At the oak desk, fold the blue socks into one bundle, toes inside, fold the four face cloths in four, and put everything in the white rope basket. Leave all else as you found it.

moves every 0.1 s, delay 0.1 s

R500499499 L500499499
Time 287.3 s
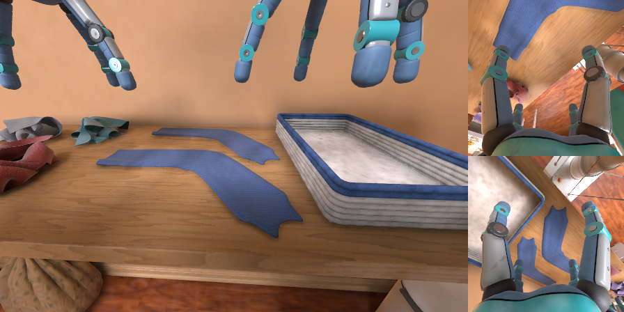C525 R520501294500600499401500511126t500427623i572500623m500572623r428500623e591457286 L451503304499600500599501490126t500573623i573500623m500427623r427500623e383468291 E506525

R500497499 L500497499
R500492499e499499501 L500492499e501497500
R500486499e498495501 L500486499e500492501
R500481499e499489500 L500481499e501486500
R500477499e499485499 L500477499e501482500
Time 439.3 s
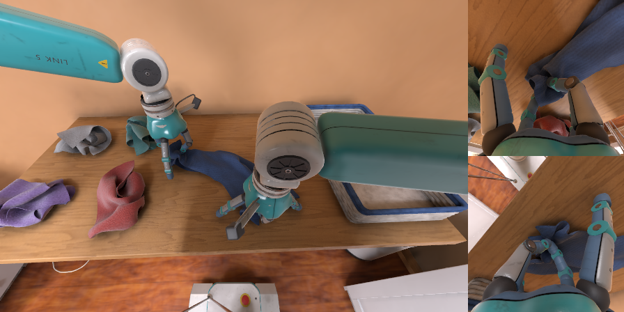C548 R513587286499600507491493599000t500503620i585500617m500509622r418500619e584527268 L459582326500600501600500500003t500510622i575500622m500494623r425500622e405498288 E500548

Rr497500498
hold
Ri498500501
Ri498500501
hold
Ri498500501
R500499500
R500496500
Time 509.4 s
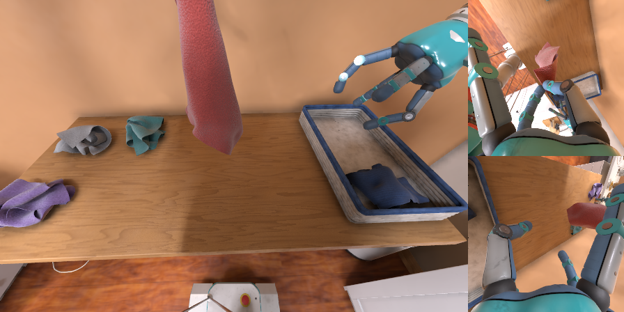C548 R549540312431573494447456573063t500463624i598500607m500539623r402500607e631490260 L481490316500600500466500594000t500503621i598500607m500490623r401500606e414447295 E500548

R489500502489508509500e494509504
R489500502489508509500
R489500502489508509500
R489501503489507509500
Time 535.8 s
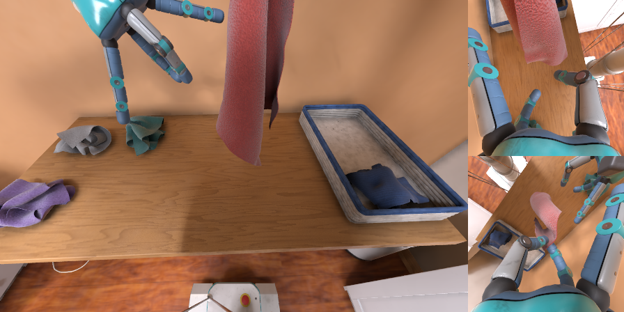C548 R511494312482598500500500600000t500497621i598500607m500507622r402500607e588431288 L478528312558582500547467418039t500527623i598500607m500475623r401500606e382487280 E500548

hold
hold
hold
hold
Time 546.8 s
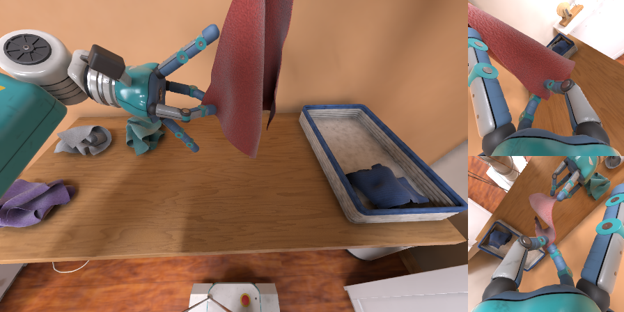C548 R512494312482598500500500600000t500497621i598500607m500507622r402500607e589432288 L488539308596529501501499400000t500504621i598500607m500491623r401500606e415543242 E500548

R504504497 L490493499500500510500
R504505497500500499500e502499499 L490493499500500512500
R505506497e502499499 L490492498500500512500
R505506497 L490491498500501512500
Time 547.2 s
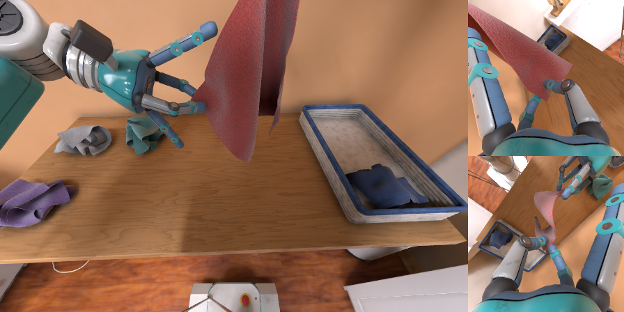C548 R513497311483598500500500600000t500497621i598500607m500507622r402500607e590432288 L484538308590543500501499400000t500504621i598500607m500491623r401500606e410540246 E500548

R505506497 L491492498500501512500
R506507496 L492492498500500513500e494492514
R506507496 L493491498500500513500
R505507496 L493490498500500512500
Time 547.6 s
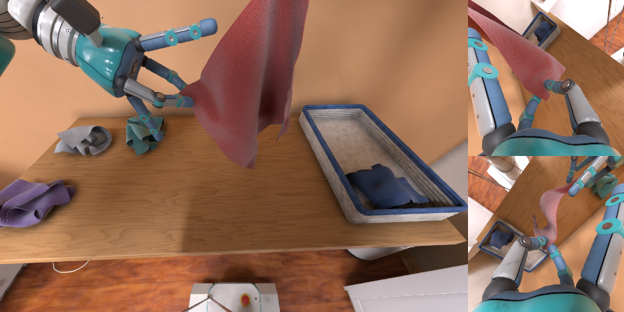C548 R515500310483599500500500600000t500497621i598500607m500507622r402500607e592433288 L480535307580559500500499400000t500504621i598500607m500491623r401500606e406537251 E500548

R505507496 L493490498500500512500
R506507496 L493490497500500512500
R506507497 L494490497500501512500
R506508496 L495489498500501513500e493482521
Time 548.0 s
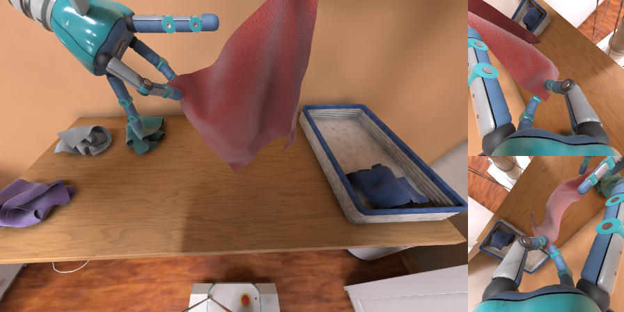C548 R518504309483599500500500600000t500497621i598500607m500507622r402500607e595435288 L476531307566575500500500400000t500504621i598500607m500491623r401500606e403530261 E500548

R506509496 L496489498500500513500e489477523
R506509496 L497489497500500512500e488474524
R506509496 L498487497500500512500e490472525
R506510496 L499486497500500512500e494470525
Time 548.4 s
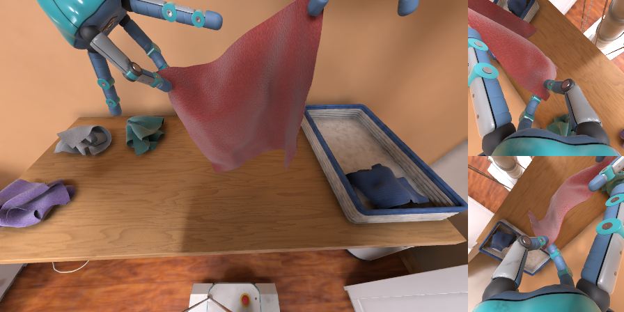C548 R521509308483599500500500600000t500497621i598500607m500507622r402500607e597437287 L474527306551586500500500400000t500504621i598500607m500491623r401500606e398519271 E500548

R506511495 L500486497500501512500e497468524
R506511495 L500485497500501512500e499467524
R505511496 L500485497500500511500e500468522
R504510496 L500487497499500510500e501471518
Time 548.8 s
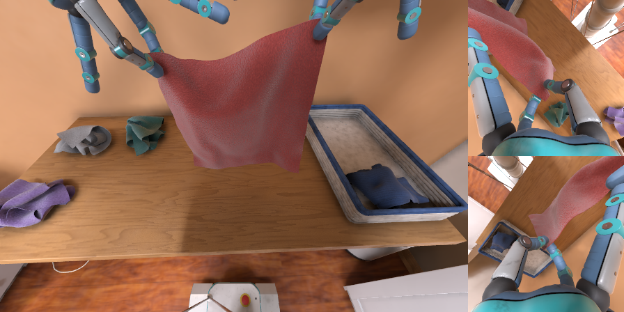C548 R523513306483599500500500600000t500497621i598500607m500507622r402500607e598438287 L473522306536593500500500400000t500504621i598500607m500491623r401500606e397508279 E500548

R503507496 L500489498499500508500e501477513
R503505497 L500492498500500505500e501482509
L500495498
hold
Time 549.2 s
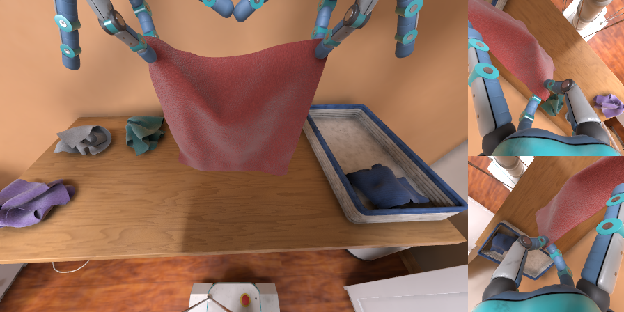C548 R525517305483599500500500600000t500497621i599500606m500507622r402500607e600440287 L473517305524597499500499400000t500504621i598500607m500491623r401500606e398497286 E500548

L500498499
hold
R500499499
hold
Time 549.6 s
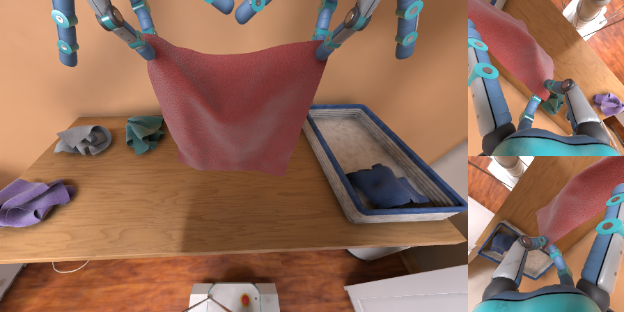C548 R525517305483599500500500600000t500497621i599500606m500507622r402500607e600440287 L473517305524597499500499400000t500504621i598500607m500491623r401500606e398496286 E500548

hold
hold
hold
hold
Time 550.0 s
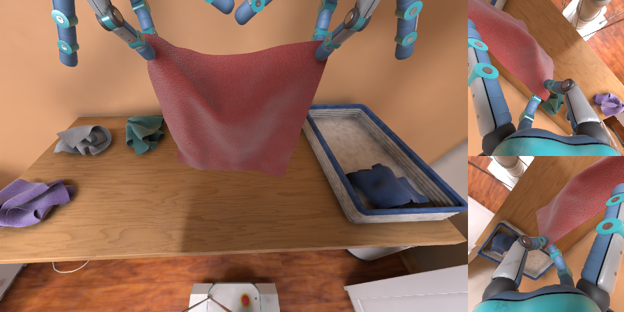C548 R525517305483599500500500600000t500497621i599500606m500507622r402500607e600440287 L473517305524597499500499400000t500504621i598500607m500491623r401500606e398497286 E500548

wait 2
R502499495 L499500495500500501500
R504499491500500499500 L498503491500500502500e495494500
R505500488 L498506489500500503500e492488501
R506502487500500498500 L497507488500500503500e491489500
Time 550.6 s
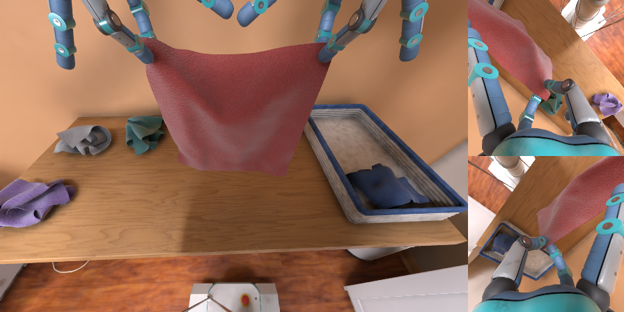C548 R526518303484599500500500600000t500497621i599500606m500507622r402500607e600440287 L472518303523597499500499400000t500504621i598500607m500491623r401500606e397496286 E500548

R506504489 L497510489500500504500e492491500
R504506492500500498500 L498513493500500504500e496496500
R502511498 L499515498
R501515503 L500516503
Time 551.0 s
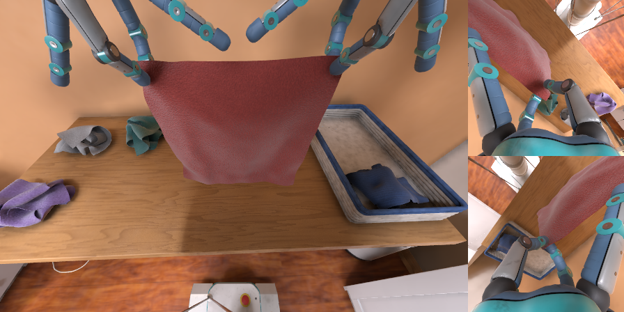C548 R528520299486599500500500600000t500497621i599500606m500507622r402500607e601440287 L471523299518598499500499400000t500504621i598500607m500491622r401500606e394492286 E500548

R500516506501500500500 L500516506501500500500
R500516508 L500515508
R500514510502500500500e496506504 L500513510502500500500
R500512511503500500500 L500512511503500500500
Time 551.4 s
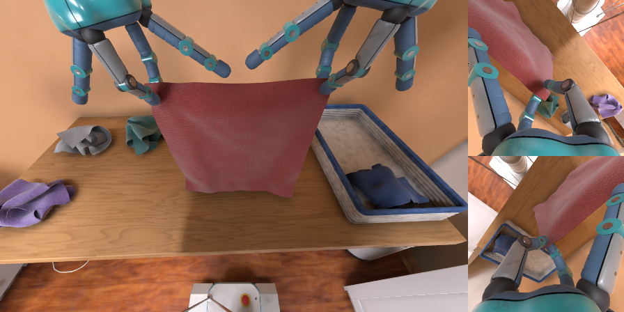C548 R528528302486599501500499600000t500497621i599500606m500507622r402500607e599444289 L471531303517599500500500400000t500504621i598500607m500491622r401500606e394496284 E500548

R499510513504499500500 L500511513504500500500
R500511514504500500500 L500510514504500500500
R500510515503500500500 L500510514503500500500
R500510514503500500500 L501511514503500500500
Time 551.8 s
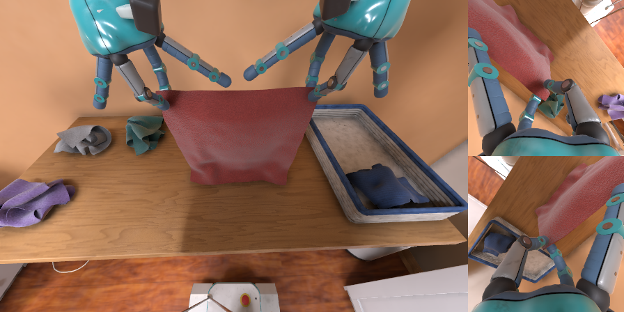C548 R528533309487599506500494600000t500497621i599500606m500507622r402500607e598448291 L471536309517598505500506400000t500504621i598500607m500491623r401500606e395497284 E500548

R500511513503500500500 L500511513503500500500
R500511513504500500500 L500511513503500500500
R500511512503500500500 L500511513504500500500
R500511512503500500500 L500510512504500500500
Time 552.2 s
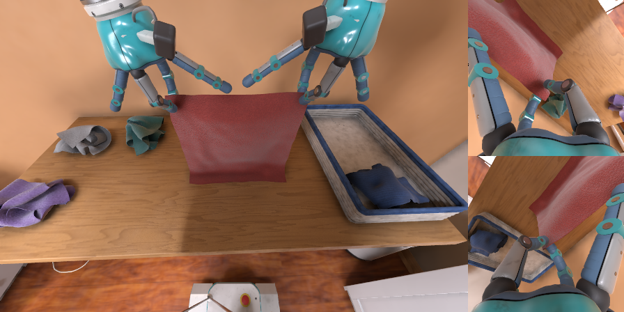C548 R528539315487599510499489599000t500497621i599500606m500507621r402500607e596452292 L471542315517598509500510400000t500504621i598500607m500491623r401500606e396498284 E500548

R500511513503500500500 L500510513503500500500
R500510513503500500500 L500511513503500499500
R500510513503500500500 L500511513503500499500
R500510514504500501500 L500511513503500500500
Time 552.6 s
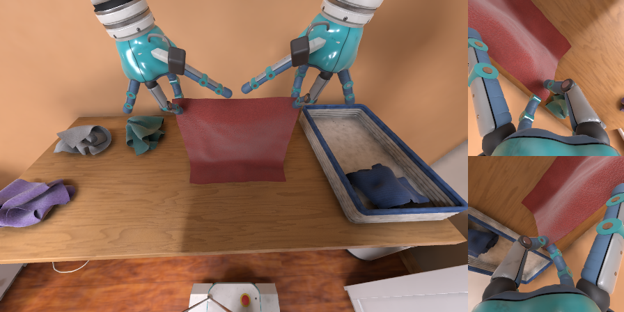C548 R528543320487598514499486599000t500497621i599500606m500507621r402500607e595455293 L471547321517598514500514401000t500504621i598500607m500491623r401500606e396500284 E500548

R499511513503500501500 L500510513503499500500
R500511513503500500500e493506503 L500510513503500500500
R500510513 L500511513503500500500
R500510513503500500500 L500511513503500500500
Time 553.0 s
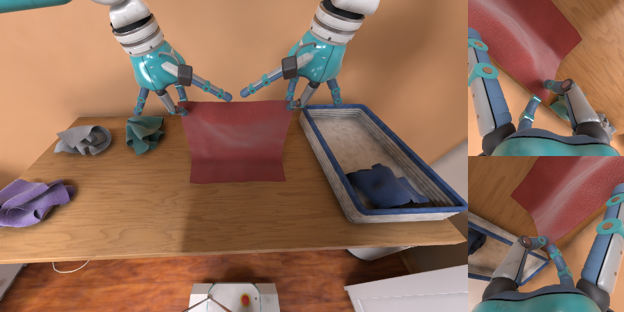C548 R528550328486597519499481598000t500497621i599500606m500507621r402500607e592459295 L471553328517597518500518402000t500504621i598500607m500491623r401500606e398502284 E500548

R500510513503500500500 L500510513
R500510514503500500500 L501510513502500500500
R500510514 L501510513503500500500
R500510513502500500500 L500510513503500500500
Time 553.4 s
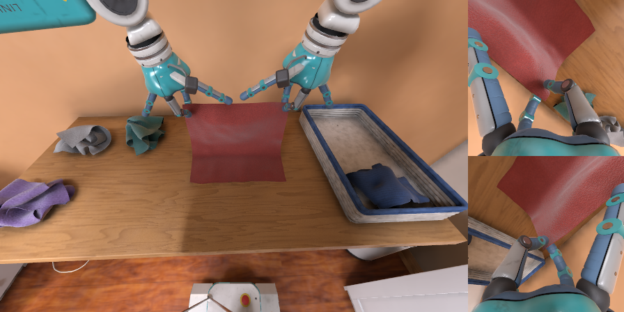C548 R528554333486597522499478598000t500497621i599500606m500507621r402500607e590462295 L471557333517596521500521402000t500504621i598500607m500491623r401500606e400503284 E500548

R500509512503500500500 L500509512503500500500
R500507510 L500507510
R500506507502500500500 L500506508
R500503505 L500504506501499500500
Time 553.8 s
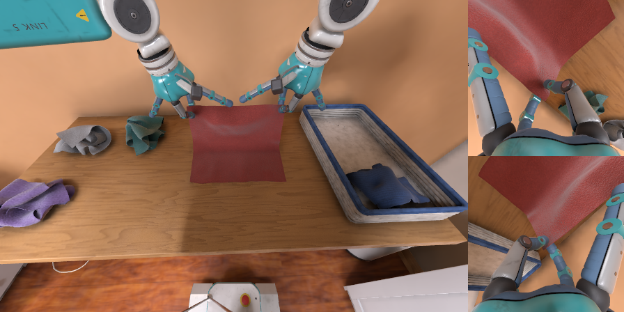C548 R528558339486596524499475597000t500497621i599500606m500507621r402500607e588467296 L471562339517596524500524403000t500504621i598500607m500491623r401500606e403504285 E500548

R500501502
L500499499501500500500
hold
hold
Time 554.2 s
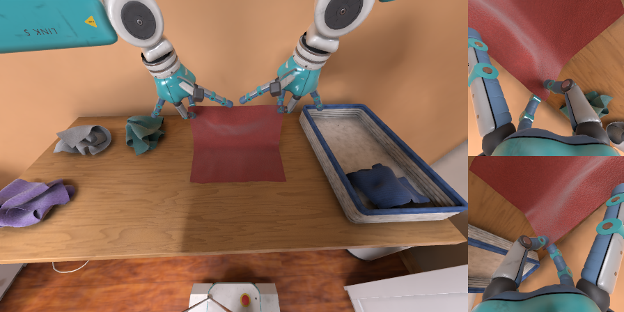C548 R528560340486596526499474597000t500497621i599500606m500507621r402500607e587468296 L471563341517595525500525403000t500504621i598500607m500491623r401500606e404504285 E500548

L500498499
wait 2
R500499497501500500500 L500499497501500500500
R500501494502501500500 L500500495502500501500
R500503492503501499500 L500502493503500501500e498507495
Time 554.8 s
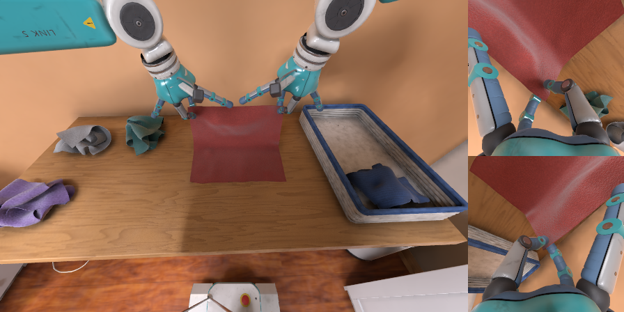C548 R528560340486595526499473596000t500497621i599500606m500507621r402500607e587468296 L471563340517595526500527404000t500504621i598500607m500491623r401500606e404504284 E500548

R500504489504500499500 L500503491504499501500
R499504487505500500500 L501503489505499502500
R500505486506501499500e500502500 L500504489506499502500
R500506486506501499500 L500504488506499501500
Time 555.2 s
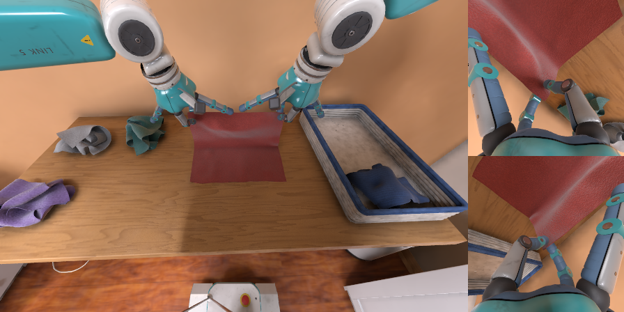C548 R528562336487594533500467594000t500497621i599500606m500507621r402500607e589469296 L471565337514594532500533406000t500504621i598500607m500491623r401500606e403507282 E500548

R500506486505500499500 L500504487505499501500
R500506485505500499500 L500505487505500501500
R500506486506501499500 L501505488506500501500
R500506486506501499500 L500505488506499501500
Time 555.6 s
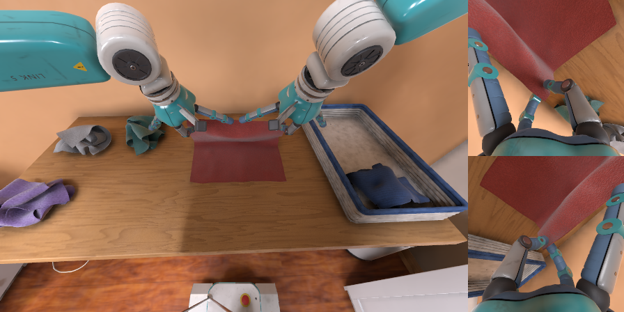C548 R528565330489591540500459591000t500497621i599500606m500507621r402500607e589471295 L471568332513591540500540409000t500504621i598500607m500491623r401500606e400510279 E500548

R499506486506500499500 L500505487506499501500
R499507486506500499500 L500506487505500501500
R500507487505501499500 L500506488505500501500
R501508487505501500500 L500506489505499501500
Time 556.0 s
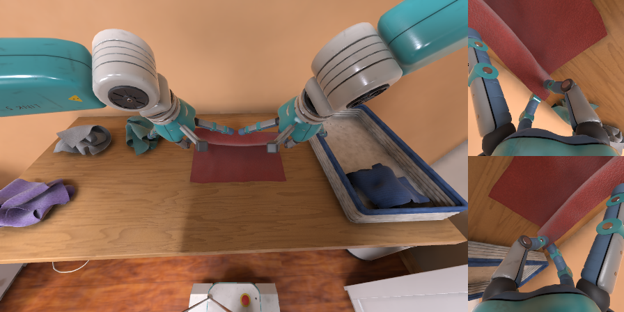C548 R528569324491587549500451587000t500497621i599500606m500507621r402500607e590479294 L471571326511587549500549413000t500504621i598500607m500490623r401500606e399514275 E500548

R501508487505500500500 L500506489505499501500
R500509487505500499500e497512498 L501507488505499501500e500502497
R500509488505500499500 L502507488505500501500e501492506
R499509488505500500500 L505507488505500501500e506474523
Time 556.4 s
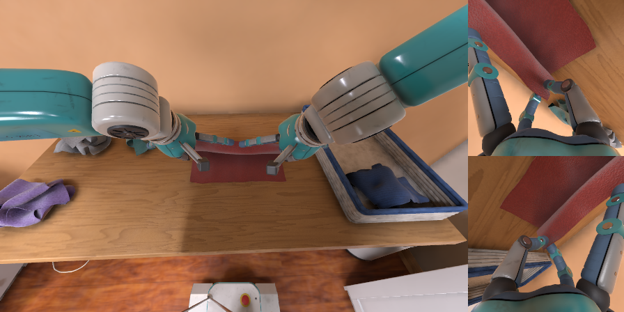C548 R528573319492583555500445584000t500497621i599500606m500507621r402500607e590483294 L471574322509583554500555416000t500504621i598500607m500490623r401500606e398516274 E500548

R500510488505501500500 L502509488504500501500e514457537
R501509489505501499500 L501509488504499501500e526449541
R500509489504500499500 L497509488504498501500e538450537
R500510489504500499500 L497510488503499501500e546457529
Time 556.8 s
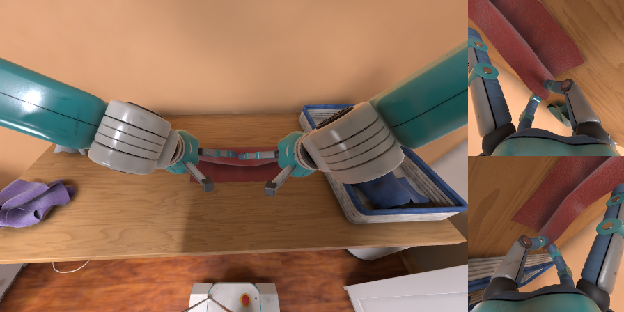C548 R528578315493579561500439579000t500497621i599500606m500507621r402500607e588490292 L472578318508579561500561421000t500504621i598500607m500490623r401500606e405500287 E500548

R500510489504501499500 L496509490503499502500e549467520
R500509490504501500500 L496508492503498502500e542480511
R500508492504501500500 L497507493503498501500e531490505
R500506493 L499505494e520498501
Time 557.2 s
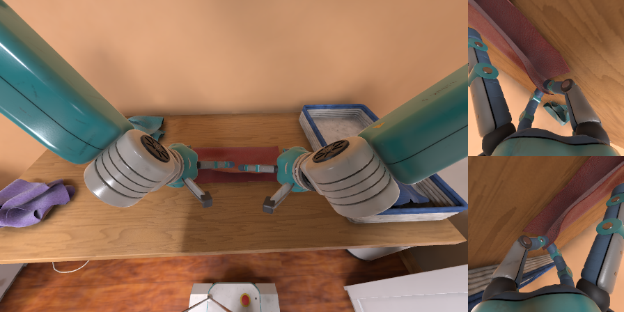C548 R528582311494576565500435576000t500497621i599500606m500507621r402500607e587497290 L471582315506576565500565424000t500504621i598500607m500490623r401500606e424486296 E500548

R500504495502500499500 L499503496501500500500e512500500
L499501497
R500500499500500500500
L501498499
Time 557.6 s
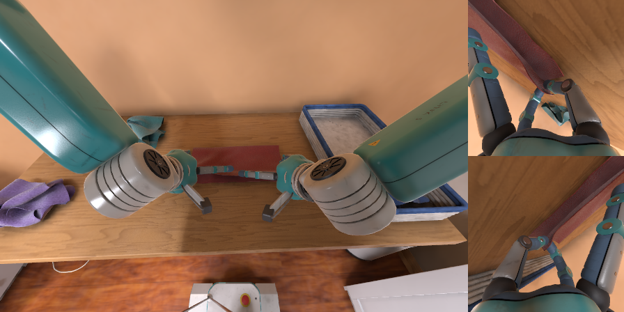C548 R528584309495574567500433574000t500497621i599500606m500507621r402500607e586500289 L471583313506575566500566425000t500504621i598500607m500490623r401500606e430485297 E500548

hold
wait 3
Lt500510503m500491500
hold
Lm500491499
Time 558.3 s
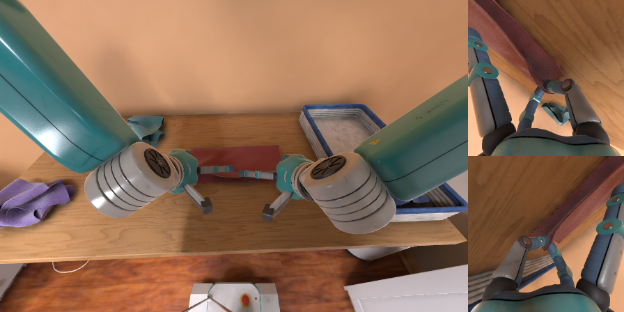C548 R528584309495574567500433574000t500497621i599500606m500507621r402500607e586500289 L471583313506575566500566425004t500507622i598500607m500489622r401500606e430485297 E500548

Lt500504501m500489501
Lm500488501
Lm500488501
hold
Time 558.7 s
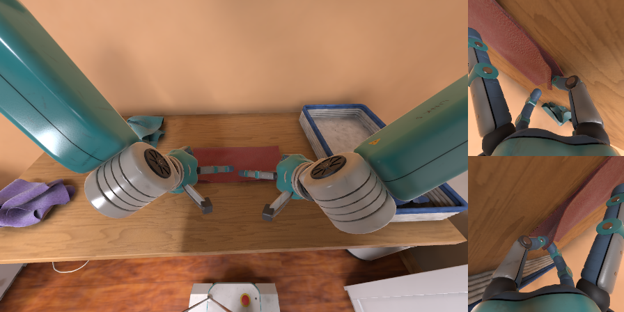C548 R528584309495574567500433574000t500497621i599500606m500507621r402500607e586500289 L471583313506575566500566425024t500513623i598500607m500476623r401500606e430485297 E500548

hold
hold
L500499499501500500500
hold
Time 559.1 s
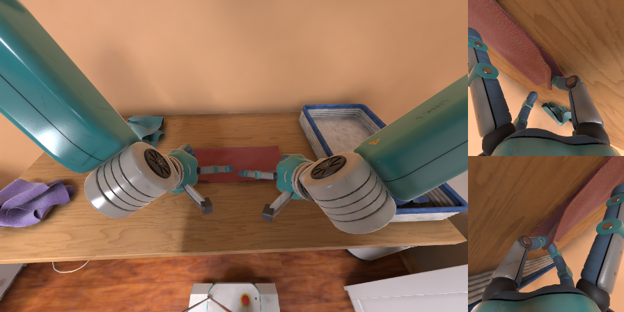C548 R528584309495574567500433574000t500497621i599500606m500507621r402500607e586500289 L471583313506575566500566425030t500513623i598500607m500470623r401500606e430485297 E500548

hold
Rt500492502m500508502
Rt500490502m500509500
Rm500509500
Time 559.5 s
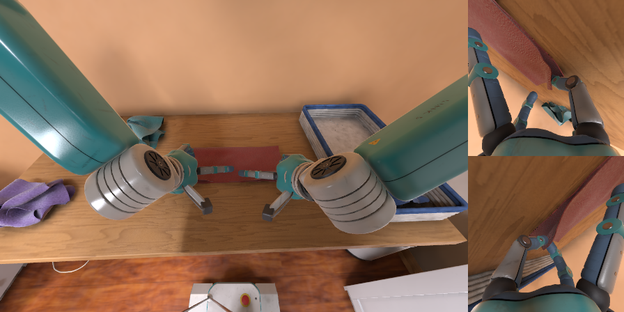C548 R528584309495574567500433574002t500494622i599500606m500509622r402500607e586500289 L471583313506574567500567426030t500513623i598500607m500470623r401500606e430485297 E500548

Rm500510500
Rm500512501
Rm500514502
hold
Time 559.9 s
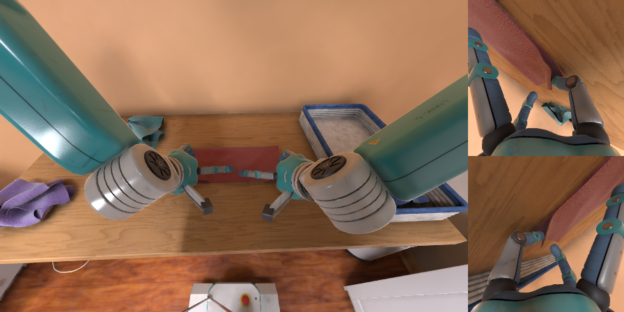C548 R528584309495574567500433574021t500487623i599500606m500521622r402500607e586500289 L471583313506574567500567426030t500513623i598500607m500470623r401500606e430485297 E500548

Rm500507501
hold
hold
hold
R500498495 L499498495
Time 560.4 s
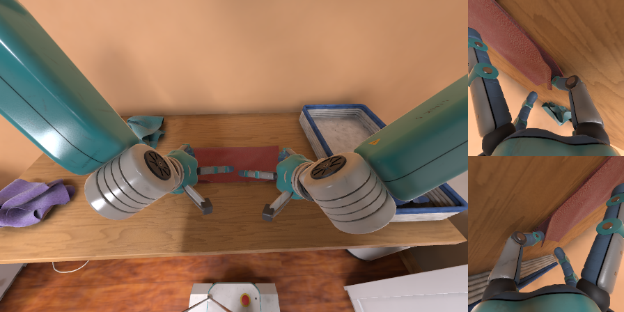C548 R528584309495574567500433574029t500487623i599500606m500529623r402500607e586500289 L471583313506574567500567426030t500513623i598500607m500470623r401500606e430485296 E500548

R500497491 L499497490e504499500
R501497487 L499496486e507498500
R501495485 L499494484499500501500e507498500
R501491484497500500500 L498491483496500500500
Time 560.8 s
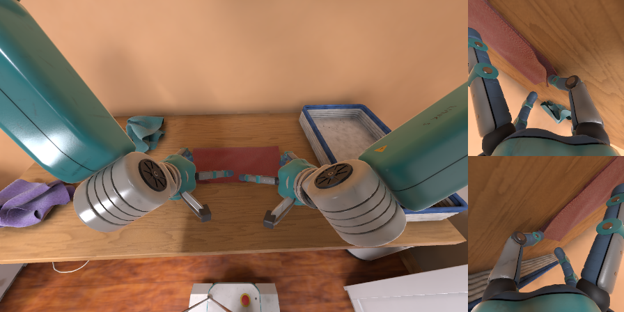C548 R528584305495574567500433574030t500487623i599500606m500529623r402500607e586500288 L471583309506574567500567426030t500513623i598500607m500470623r401500606e431485297 E500548

R502487483493500500500 L497487483494500499500
R502482485491499501500 L496482485491500499500
R502479488489499501500e509477507 L495479487489501500500
R503479493488498499500 L495479492488500500500
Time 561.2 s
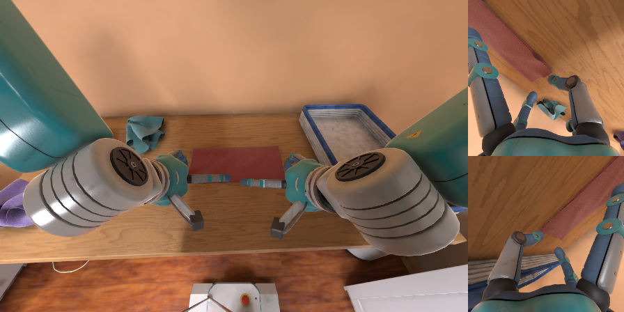C548 R529578299493581558500442581030t500487623i599500606m500529623r402500607e589497289 L469577302506581558501558419030t500513623i598500607m500470623r401500606e430479298 E500548

R502480498488495498500 L494481497488498500500
R501481500488494497500 L493482500488496500500
R502482500488493496500 L492482501487496501500
R502482501488493496500 L491483501487496501500
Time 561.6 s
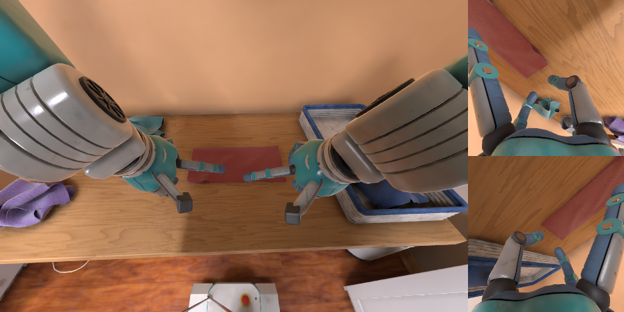C548 R530570297493590542492457590030t500487623i599500606m500529623r402500607e592485292 L467569300505590542504542409030t500513623i598500607m500470623r401500606e424466299 E500548

R502482502488493496500e500468505 L490483502487496500500
R502483503488493496500e497467505 L489483503487496500500e488473496
R501484504488493496500 L488484504488496501500e485480495
R501484505488493496500 L487485504488496501500e482485494
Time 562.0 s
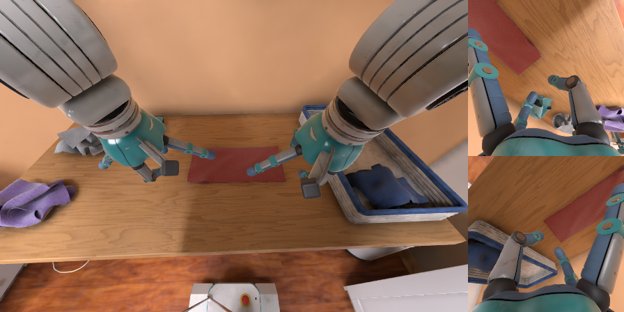C548 R529564298495597524479475595030t500487623i599500606m500530623r402500607e590472295 L460564300502597524510524403030t500513623i598500607m500470623r401500606e418455297 E500548

R501484507488493496500 L486485505488495501500e481487494
R501486507489494497500 L487486506489496500500e486488495
R501489506490494497500 L489489506490497500500e490490496
R501491506493495498500 L491492505492497501500
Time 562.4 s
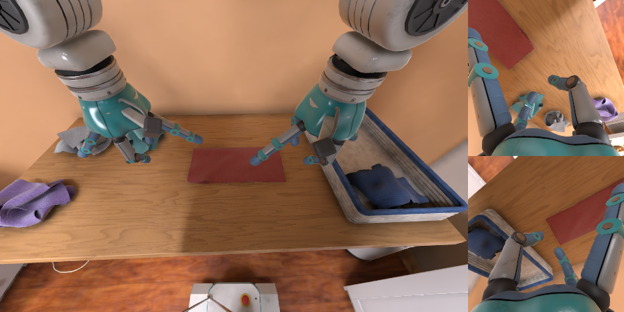C548 R531557301498600507470493595030t500487623i599500606m500530623r402500607e590461295 L456557303501600507515507401030t500513623i598500607m500470623r401500606e412447295 E500548

R501493504495497498500 L493493504494498500500
R501495502497499499500 L496495502497499500500
hold
R500499499
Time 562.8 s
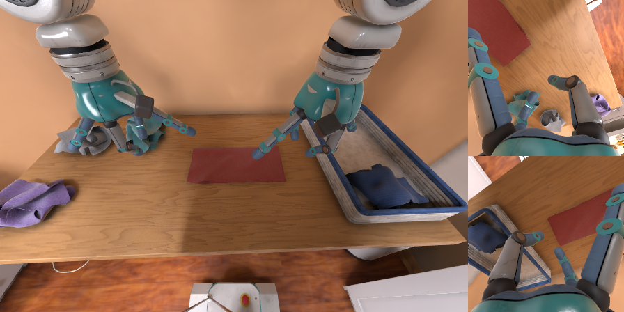C548 R531555303500600500466500594030t500487623i599500606m500530623r402500607e590459295 L454555305500600500518500402030t500513623i598500607m500470623r401500606e409446294 E500548

hold
R499499499500499500500t500490500i498500502m500496500r502500502 L499499499
R496499501500497500500t500483500m500501500 L496498500
R493499503500494500500m500501500 L494497501500498500500
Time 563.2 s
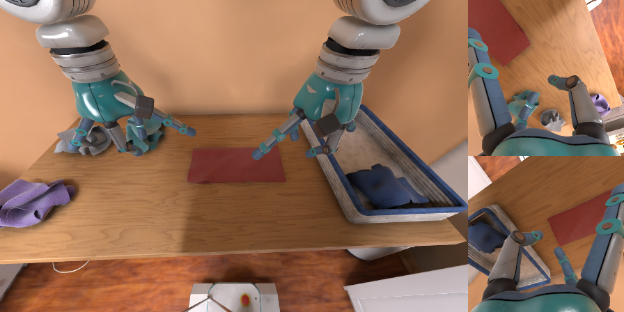C548 R531555303500600500465500594033t500482623i598500607m500528623r402500607e590459295 L454555305500600500518500402030t500513623i598500607m500470623r401500606e409446294 E500548

R490500505500490499500t500491500 L491496502500497500500
R487501506500488499500 L488496503500497500500
R484502508501485500500 L486495504500496500500
R483503508501483500500 L485494504500495500500e484499494
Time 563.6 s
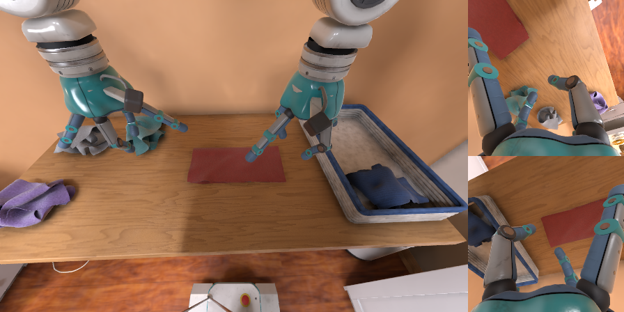C548 R526556306500600500451500587047t500470623i597500608m500530623r404500608e585460297 L449554306500600499522499402030t500513623i598500607m500470623r401500606e406445293 E500548

R482504508500483500500 L485493504501495500500e481503493
R482504508500483500500 L486494504501495500500e482502493
R483505508500483500500 L486495504500495500500
R485506508500482500500 L487494504500495500500
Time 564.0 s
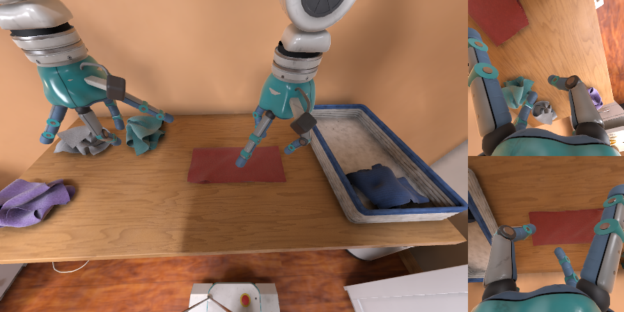C548 R518558310500600500430500571047t500470623i597500608m500530623r404500608e578463298 L443552309500600500529500404030t500513623i598500607m500470623r401500606e398445290 E500548

R486506508500482500500 L488494503500495500500
R485506507501483500500 L488494503500495500500
R485507506501483500500 L488494503500495501500
R486509506500482500500e483509500 L489494503500495501500
